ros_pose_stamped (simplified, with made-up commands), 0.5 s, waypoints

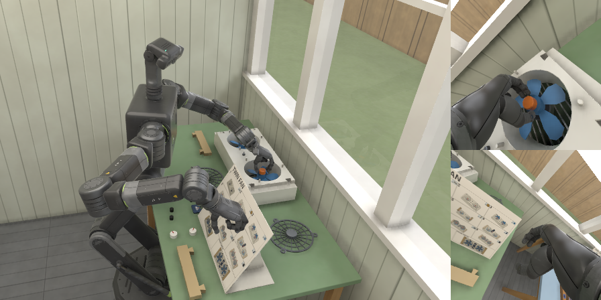R 290 -549 1148, 0 0 -100, 97 25 0, 47, tips 15 16 124, 24 77 126, 6 77 125, -10 40 66, -22 39 59. L 483 124 899, 0 0 -100, -96 -29 0, 38, tips 15 -21 124, 24 -73 126, 7 -73 125, -10 -40 66, -21 -39 59. Base. Camera 228 -1436 2006, 4 84 -54, 100 0 6
right_pose: {position: {x: 0.2904, y: -0.5487, z: 1.1479}, orientation: {x: 0.611, y: 0.792, z: -0.001, w: 0.002}}
right_gripper: {position: 0.0466}
right_thumb: {thumb_x: 0.0151, thumb_y: 0.0157, thumb_z: 0.1239}
right_index: {index_x: 0.0241, index_y: 0.0772, index_z: 0.1258}
right_middle: {middle_x: 0.0064, middle_y: 0.0775, middle_z: 0.1251}
right_ring: {ring_x: -0.0096, ring_y: 0.0400, ring_z: 0.0657}
right_little: {little_x: -0.0215, little_y: 0.0389, little_z: 0.0594}
left_pose: {position: {x: 0.4829, y: 0.1244, z: 0.8991}, orientation: {x: -0.803, y: 0.596, z: 0.000, w: 0.000}}
left_gripper: {position: 0.0377}
left_thumb: {thumb_x: 0.0147, thumb_y: -0.0205, thumb_z: 0.1241}
left_index: {index_x: 0.0240, index_y: -0.0732, index_z: 0.1257}
left_middle: {middle_x: 0.0065, middle_y: -0.0734, middle_z: 0.1249}
left_ring: {ring_x: -0.0098, ring_y: -0.0402, ring_z: 0.0658}
left_little: {little_x: -0.0213, little_y: -0.0391, little_z: 0.0595}
base: {forward: 0.0000, left: 0.0000, turn_left: 0.000}

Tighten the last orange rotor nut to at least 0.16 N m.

right_pose: {position: {x: 0.2904, y: -0.5493, z: 1.1476}, orientation: {x: 0.611, y: 0.792, z: 0.000, w: 0.002}}
right_gripper: {position: 0.0469}
right_thumb: {thumb_x: 0.0149, thumb_y: 0.0157, thumb_z: 0.1238}
right_ring: {ring_x: -0.0096, ring_y: 0.0400, ring_z: 0.0653}
right_little: {little_x: -0.0214, little_y: 0.0390, little_z: 0.0587}
left_pose: {position: {x: 0.4827, y: 0.1236, z: 0.8990}, orientation: {x: -0.802, y: 0.597, z: 0.002, w: 0.001}}
left_gripper: {position: 0.0258}
left_thumb: {thumb_x: 0.0148, thumb_y: -0.0269, thumb_z: 0.1241}
left_index: {index_x: 0.0240, index_y: -0.0672, index_z: 0.1247}
left_middle: {middle_x: 0.0065, middle_y: -0.0669, middle_z: 0.1249}
left_ring: {ring_x: -0.0099, ring_y: -0.0399, ring_z: 0.0654}
left_little: {little_x: -0.0208, little_y: -0.0389, little_z: 0.0596}
base: {forward: 0.0000, left: 0.0001, turn_left: 0.000}
